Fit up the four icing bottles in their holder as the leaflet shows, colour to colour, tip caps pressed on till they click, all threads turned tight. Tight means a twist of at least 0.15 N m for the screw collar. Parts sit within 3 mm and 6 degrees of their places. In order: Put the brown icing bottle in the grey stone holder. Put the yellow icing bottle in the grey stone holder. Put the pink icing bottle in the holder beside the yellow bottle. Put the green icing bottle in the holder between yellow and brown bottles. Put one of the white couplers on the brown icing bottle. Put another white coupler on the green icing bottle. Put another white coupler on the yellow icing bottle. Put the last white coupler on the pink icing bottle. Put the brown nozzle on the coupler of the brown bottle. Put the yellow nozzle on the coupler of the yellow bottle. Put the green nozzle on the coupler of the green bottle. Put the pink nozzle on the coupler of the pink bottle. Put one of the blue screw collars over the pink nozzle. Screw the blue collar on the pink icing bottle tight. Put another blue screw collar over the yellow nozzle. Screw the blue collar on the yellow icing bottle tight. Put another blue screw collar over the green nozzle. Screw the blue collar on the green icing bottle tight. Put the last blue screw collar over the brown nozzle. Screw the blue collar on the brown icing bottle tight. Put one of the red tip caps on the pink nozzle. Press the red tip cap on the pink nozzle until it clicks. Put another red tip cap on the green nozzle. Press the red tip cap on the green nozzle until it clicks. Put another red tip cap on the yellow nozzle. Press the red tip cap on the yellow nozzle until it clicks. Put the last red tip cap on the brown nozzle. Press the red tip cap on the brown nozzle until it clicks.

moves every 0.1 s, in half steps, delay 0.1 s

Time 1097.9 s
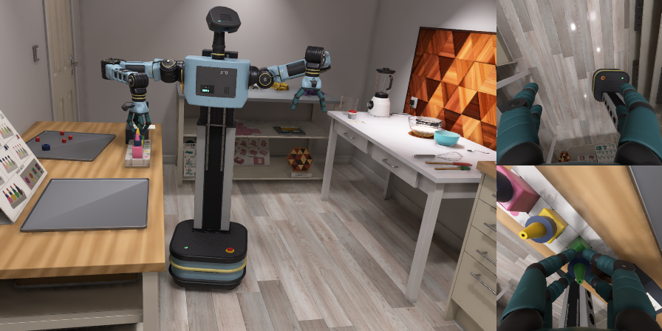C520 R389632716500600500416500554008t519488630i519513631m481513630r481487631e342576776 L574591705500600500400500500112t519566631i519434631m481434631r481566631e592550778

R499502502500406500500t500491500i500507500m500508500r500492500
R499502502498378499500t499490501i500509500m500510501r500491500
R499500502498362499500t499491501i500509500m500510501
R499500502498354499500t500497501i500504501m500504501r500497501
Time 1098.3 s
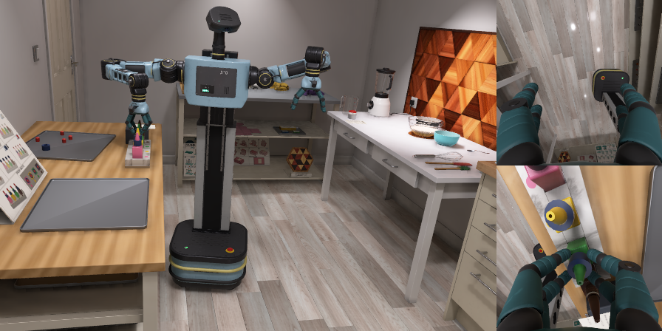C520 R389633715500600500400500505024t519480631i519520630m481520630r481480631e342576776 L574591705500600500400500500112t519566631i519434631m481434631r481566631e592550778

R499498502500352500500m500500501
R499498502500352500500i500499500m500498500
R499498502500352500500t500501500i500499500
R499500502500350500500
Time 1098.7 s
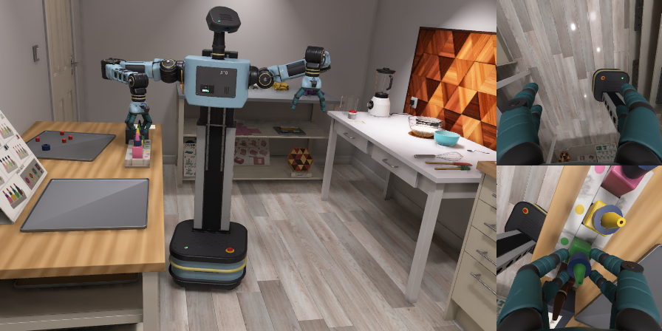C520 R389632716500600499430500429028t519478631i519522631m481522631r481478631e342576776 L574591705500600500400500500112t519566631i519434631m481434631r481566631e592550778

R499500502500350500500
R499500502500350500500
R499500502500352500500
R499500502500352500500
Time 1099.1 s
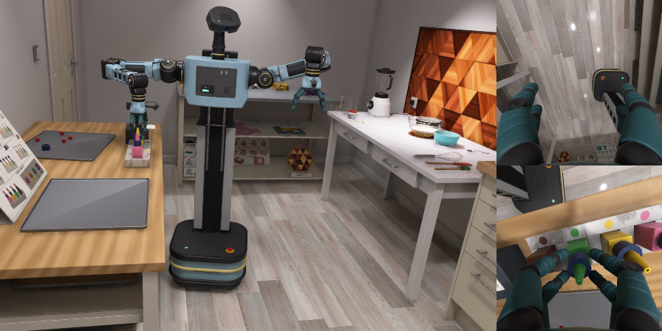C520 R389632716500600500507499400027t519478631i519522631m481522631r481478632e342576776 L574591705500600500400500500112t519566631i519434631m481434631r481566631e592550778

R499498502500352500500
R499498502500350500500
R499498502500350500500
R501500503500350500500
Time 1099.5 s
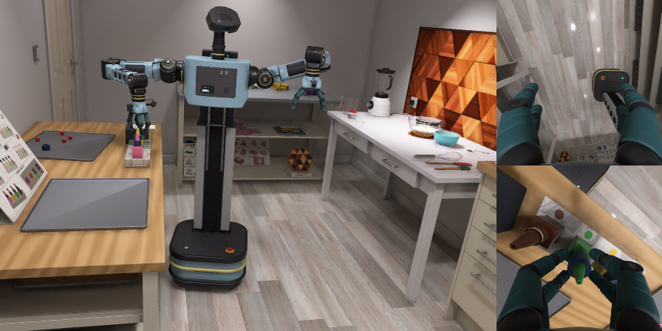C520 R389632716501600500579499439027t519478631i519522631m481522631r481478632e342576776 L574591705500600500400500500112t519566631i519434631m481434631r481566631e592550778

R501500503500352500500
R499500502500352500500
R499498502500352500500
R499498502500350500500
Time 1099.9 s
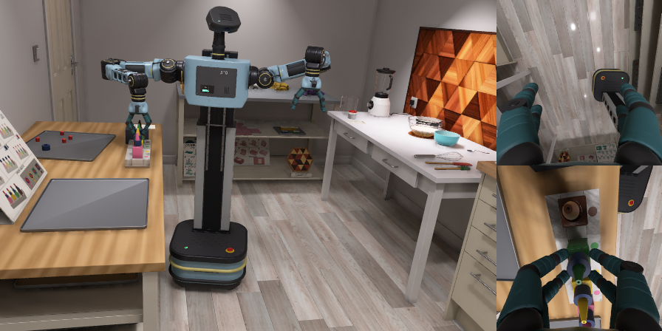C520 R389632716501600501598499519027t519478631i519522631m481522631r481478632e342576776 L574591705500600500400500500112t519566631i519434631m481434631r481566631e592550778

R499498502500350500500
R499500502499350502500
R499500502499352502500
R499500502500352500500
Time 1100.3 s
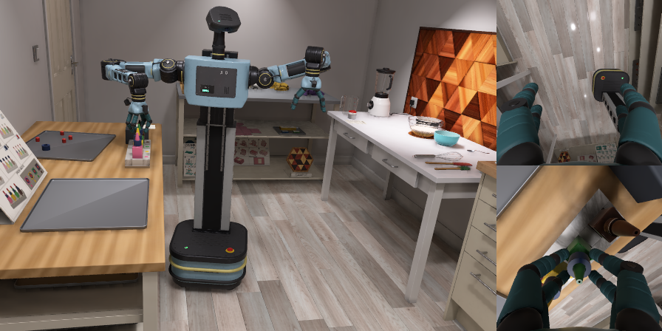C520 R389632716500600501550499586027t519478631i519522631m481522631r481478632e342576775 L574591705500600500400500500112t519566631i519434631m481434631r481566631e592550778

R499498502500352500500
R499498502500350500500
R501498503498380499500
R501500503498426499500
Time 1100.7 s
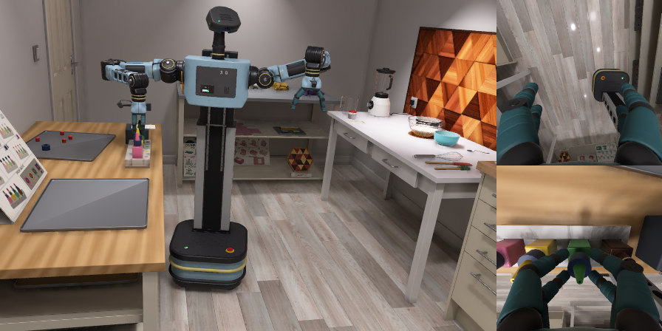C520 R389632715499600501469499595027t519478631i519522631m481522631r481478632e342577775 L574591705500600500400500500112t519566631i519434631m481434631r481566631e592550778

R499500502500468500500
hold
hold
hold
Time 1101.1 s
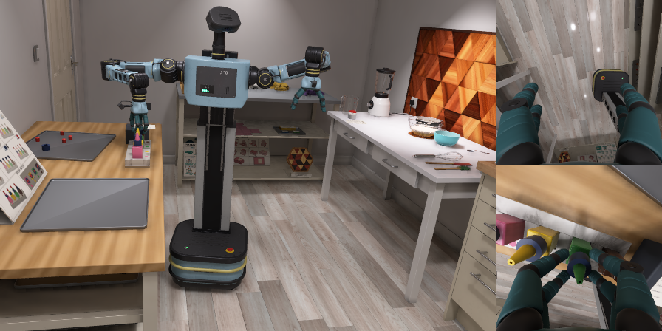C520 R389632716499600500448499586027t519478631i519522631m481522631r481478632e342577775 L574591705500600500400500500112t519566631i519434631m481434631r481566631e592550778

R501498503498502499500t500505500i500493500m500493500r500506499
R501498503498508499500i500490500m500490500
R499498502500526500500t500505500i500495500m500496500r500506500
R499500502500552500500t500505500i500495500m500495500r500505500
R499500502500588500500t500505500i500501500r500505500
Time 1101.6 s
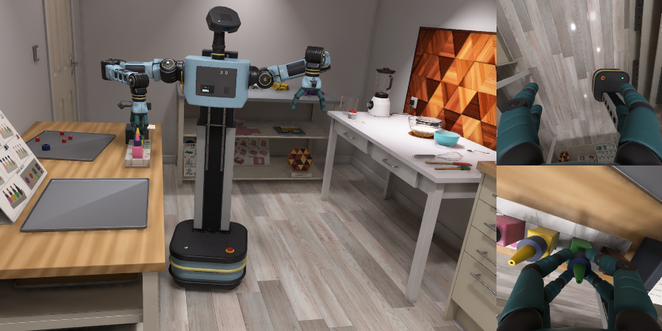C520 R389632716499600500452500588016t519483631i519515631m481515631r481483631e342576776 L574591705500600500400500500112t519566631i519434631m481434631r481566631e592550778

R499500502500620500500t500502499i500496499m500496499r500503499
R499500502500640500500t500504497i500491496m500491496r500507496
R499500502500648500500t500507496i500484493m500485493r500512494
R499500502500650500500t500508497
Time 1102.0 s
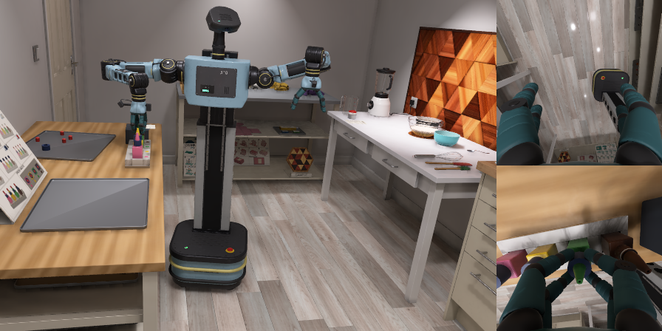C520 R389632716499600501509500600012t519486631i519514631m481514631r481486631e342577775 L574591705500600500400500500112t519566631i519434631m481434631r481566631e592550778

R499500502500652500500i500488495
R499500502500652500500i500490496m500488495
R499500502500652500500i500489495
R499500502500652500500
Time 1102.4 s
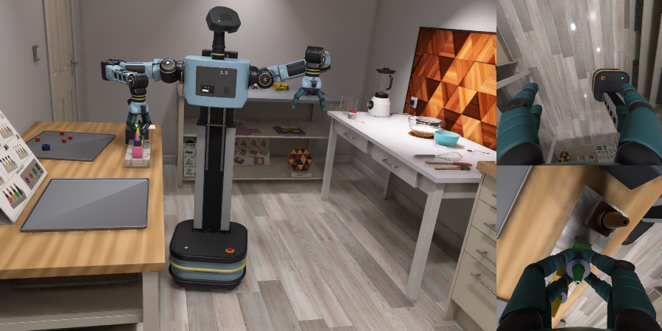C520 R389633716500600501581500559007t519488630i519511630m481512630r481487630e342577776 L574591705500600500400500500112t519566631i519434631m481434631r481566631e592550778

R499500502500652500500
R499500502500652500500
R499500502500652500500
R499500502500652500500
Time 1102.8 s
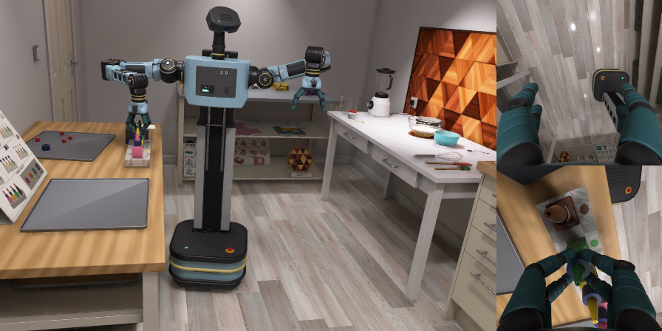C520 R389633716500600501597500477007t519488630i519511630m481512630r481487630e342577776 L574591705500600500400500500112t519566631i519434631m481434631r481566631e592550778

R499500502500652500500
R499500502500652500500
R499500502500652500500
R499500502500652500500
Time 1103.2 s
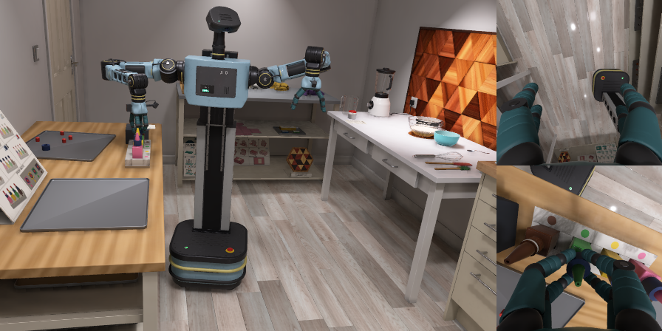C520 R389633715501600500545500411007t519488630i519511630m481512630r481487630e342577776 L574591705500600500400500500112t519566631i519434631m481434631r481566631e592550778

R499500502500652500500
R499500502498652499500
R501500503497652501500
R501500503499652502500
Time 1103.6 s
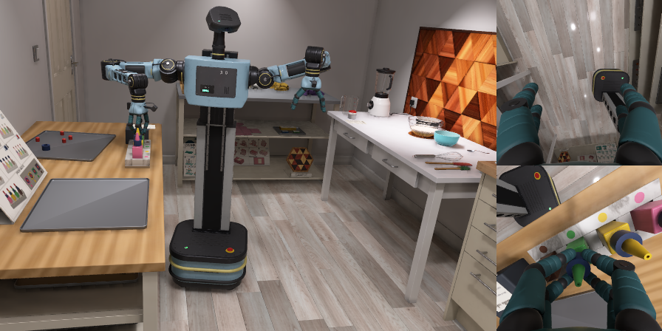C520 R389633715501600500462500408007t519488630i519511629m481512630r481487630e342577776 L573591705500600500400500500112t519566631i519434631m481434631r481566631e592550778

R501500503500652500500
R499500502500652500500
R499500502498652499500
R499500502500652500500
